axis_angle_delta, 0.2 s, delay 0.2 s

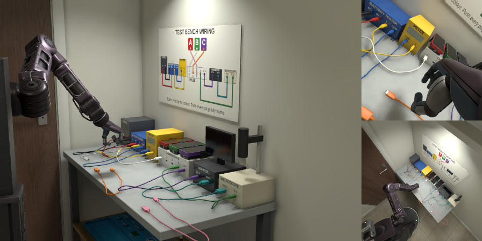R 373 -426 111, 8 2 -100, 22 -98 0, 12, tips 14 22 90, 14 57 91, 5 36 62, -8 34 55, -18 33 50. Base. Camera -1244 -286 523, 95 -24 -19, -25 -97 0

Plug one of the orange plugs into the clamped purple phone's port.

position: 0.0 -0.1 -1.7; rotation: 0.51 -0.80 -0.30 0.3; thumb: 0.0 -0.1 0.0; index: 0.0 0.0 0.0; middle: 0.0 0.0 0.0; ring: 0.0 0.0 0.0; little: 0.0 0.0 0.0
base: 0.0 0.0 0.0
